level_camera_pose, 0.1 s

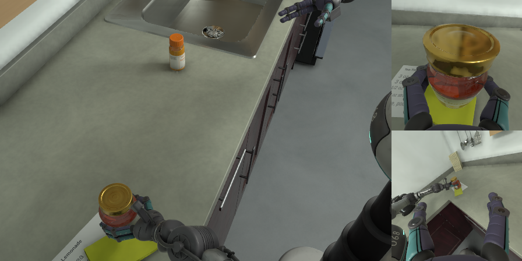R 210 428 662, -79 19 -58, -49 36 79, 83, tips 0 -50 96, 8 49 97, -8 49 97. L -133 621 339, -77 36 53, 56 0 83, 61, tips 0 37 96, 8 -36 97, -8 -36 97. Camera 718, 0 76 65, 100 0 0
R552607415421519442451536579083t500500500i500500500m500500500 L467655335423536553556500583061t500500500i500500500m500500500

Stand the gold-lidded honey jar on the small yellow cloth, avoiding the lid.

R552607416 L467660329423536552556500583047t500466492i500528496m500529496
